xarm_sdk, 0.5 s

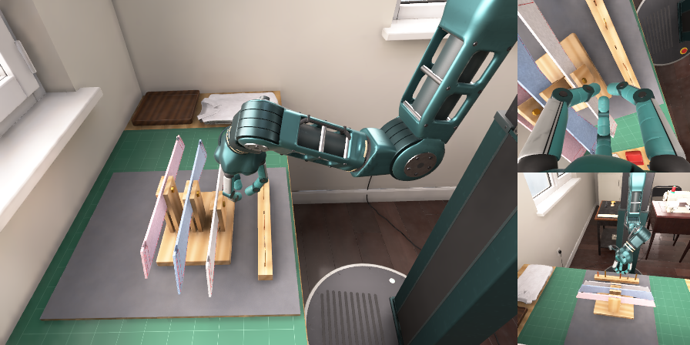R 434 -8 165, 6 -10 -99, -59 80 -12, 14, tips 0 -15 153, 13 8 153, -13 8 152. Base. Camera 327 457 649, 10 -73 -68, -99 -11 -4
arm.set_servo_cartesian([433.7, -8.5, 165.2, -173.3, -0.3, -143.4])
arm.set_gripper_position(78)
arm.move_thumb(0.0, -15.2, 152.6)
arm.move_index(13.1, 7.6, 152.7)
arm.move_middle(-13.0, 7.5, 152.4)
base.move(0.0, 0.0, 0.0)

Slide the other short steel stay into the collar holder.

arm.set_servo_cartesian([383.7, 41.1, 98.7, -179.8, -0.1, -143.8])
arm.set_gripper_position(82)
arm.move_thumb(0.0, -15.3, 152.6)
arm.move_index(13.9, 7.7, 152.8)
arm.move_middle(-13.7, 8.0, 152.4)
base.move(-0.1, 0.0, 0.0)
